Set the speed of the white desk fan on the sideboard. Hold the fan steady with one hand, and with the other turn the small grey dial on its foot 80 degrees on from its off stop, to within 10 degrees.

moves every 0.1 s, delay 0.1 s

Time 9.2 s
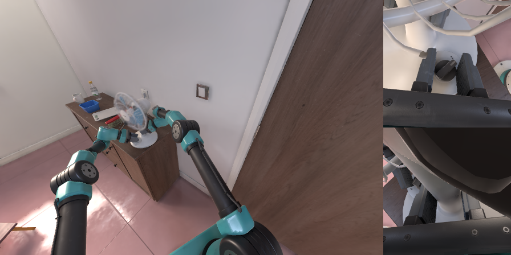C540 R403659430411543484483500599035 L397665418580552531536500407031

hold
hold
R500500500500500500518 L501499501501500499513
hold
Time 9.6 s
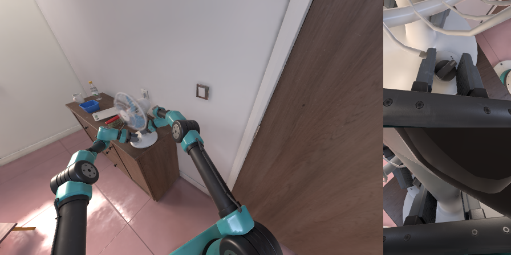C540 R403659430411543484483500599035 L397665418580552531536500407031

hold
hold
hold
R500500500
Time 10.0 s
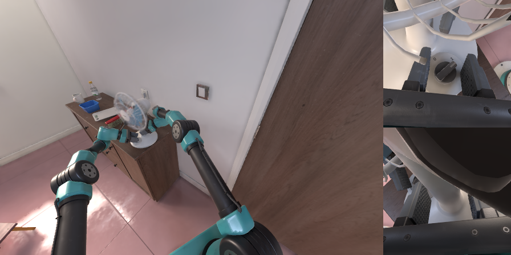C540 R403659430411543484483500599053 L398665418580551531536500407044

R502500501500501500500 L498499499
R507498502500503500500 L493497498
R515495503500504500508 L486494495499500500509
R524492502500506498500 L479491490499500501500
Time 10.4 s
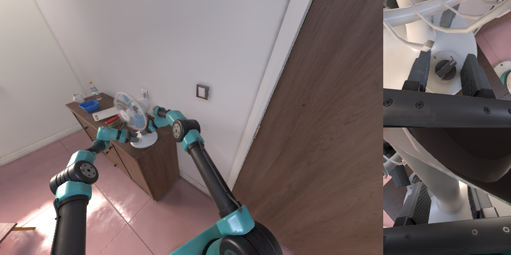C540 R404659431411543486485500599053 L397664418580551531536500407044

R528490500500508494525 L475487485499500502529
R529487496500509491500 L473484480499500505500
R527488493500509489536 L473483477498500506540
R523489493500508489500 L476484478498500505540
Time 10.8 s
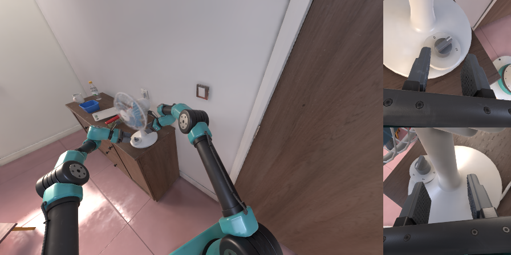C540 R416655431413550496496501600053 L386659411578555530536500407044

R518491494500507491540 L481488482498500504540
R513493496500505494500 L487492488498500504535
R508496498500503496500 L491495492
R504498499
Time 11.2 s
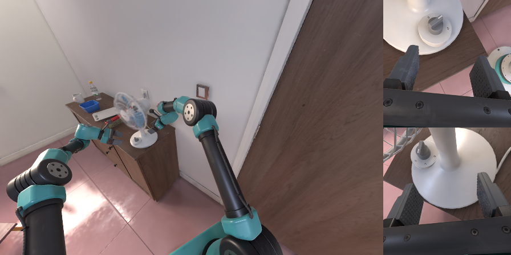C540 R424651428421561506507500600086 L377653403574561529536500407082

hold
hold
hold
hold
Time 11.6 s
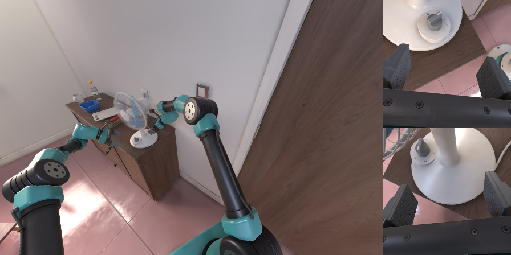C540 R425650428422562506508500600094 L377653403574561529536500407094

hold
hold
hold
hold
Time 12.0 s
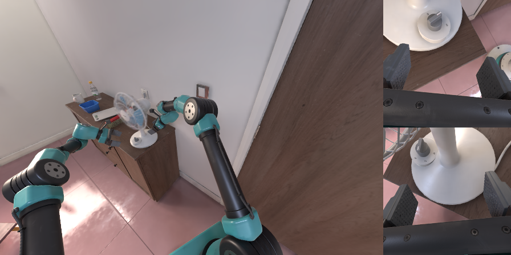C540 R425650428422562506508500600094 L377653403574561529536500407094

hold
hold
hold
hold
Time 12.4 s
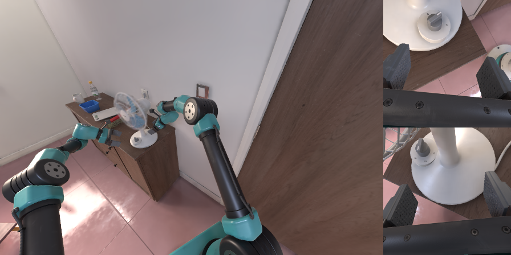C540 R425650428422562506508500600094 L377653403574561529536500407094

hold
hold
hold
hold
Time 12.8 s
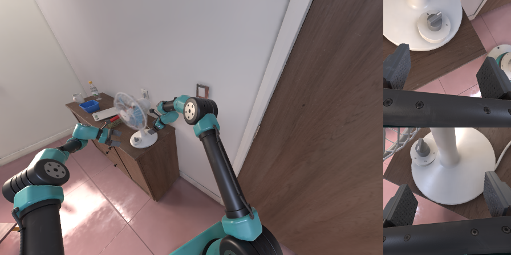C540 R425650428422562506508500600094 L377653403574561529536500407094

hold
hold
hold
hold
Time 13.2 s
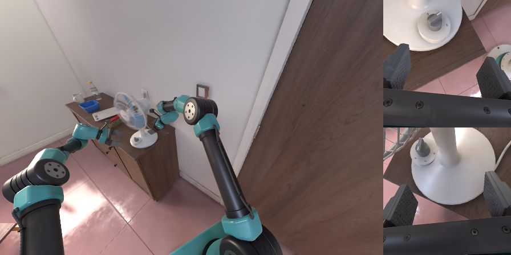C540 R425650428422562506508500600094 L377653403574561529536500407094

hold
hold
hold
hold
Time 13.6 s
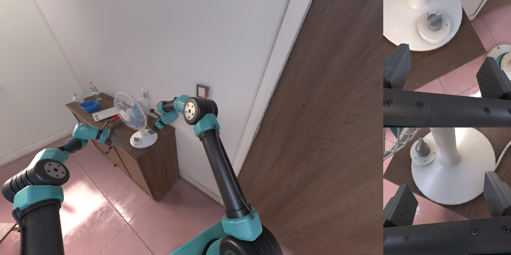C540 R425650428422562506508500600094 L377653403574561529536500407094

hold
hold
hold
hold
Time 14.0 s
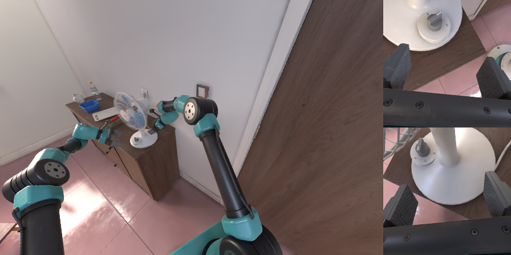C540 R425650428422562506508500600094 L377653403574561529536500407094

hold
hold
hold
hold
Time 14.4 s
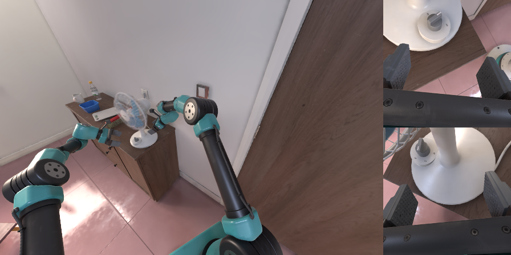C540 R425650428422562506508500600094 L377653403574561529536500407094

hold
hold
hold
hold
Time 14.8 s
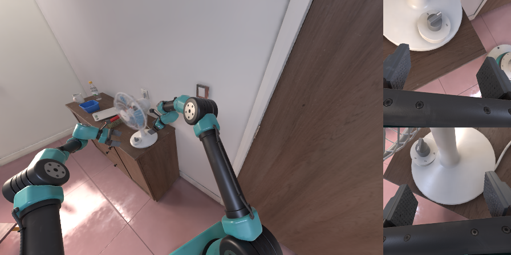C540 R425650428422562506508500600094 L377653403574561529536500407094

hold
hold
hold
hold
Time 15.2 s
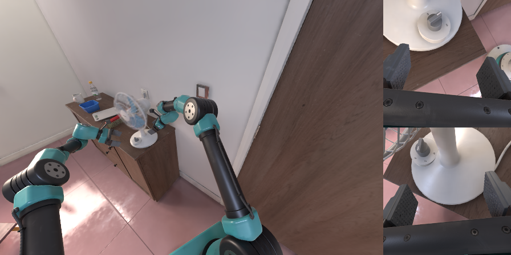C540 R425650428422562506508500600094 L377653403574561529536500407094

hold
hold
hold
hold
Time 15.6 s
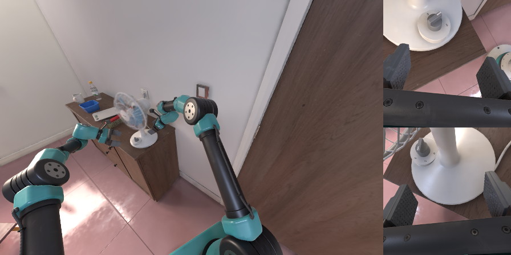C540 R425650428422562506508500600094 L377653403574561529536500407094

hold
hold
hold
hold
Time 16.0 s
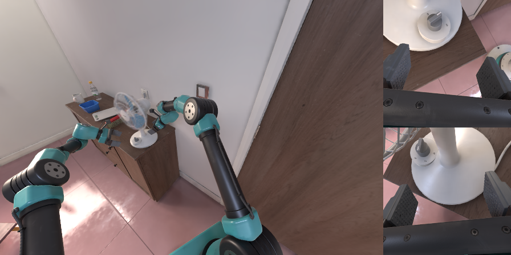C540 R425650428422562506508500600094 L377653403574561529536500407094

hold
hold
hold
hold
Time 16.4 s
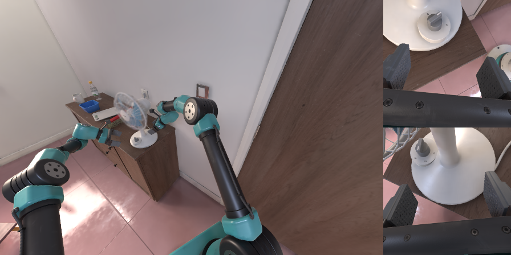C540 R425650428422562506508500600094 L377653403574561529536500407094

hold
hold
hold
hold
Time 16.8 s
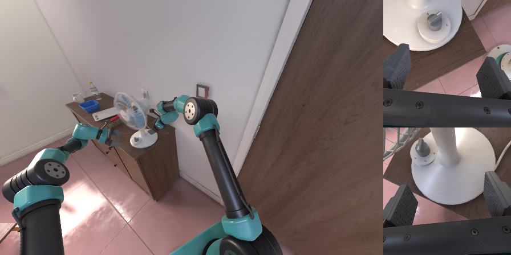C540 R425650428422562506508500600094 L377653403574561529536500407094

hold
hold
hold
hold
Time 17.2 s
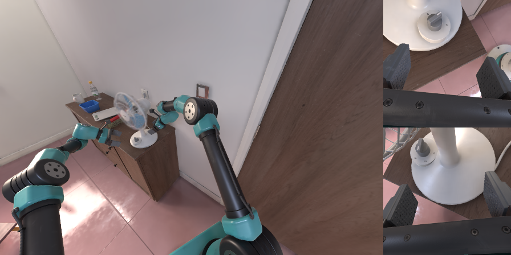C540 R425650428422562506508500600094 L377653403574561529536500407094

done
